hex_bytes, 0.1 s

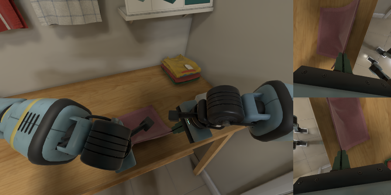R 102 417 261, -33 90 28, -29 -38 88, 2. L -65 417 200, 2 91 42, 37 38 -85, 2. Base. Head 0 45. Camera 522, 0 71 71, 100 0 0

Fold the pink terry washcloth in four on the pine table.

7F97CB8168117FB803FB87F383881F800800800FE9800800800800800
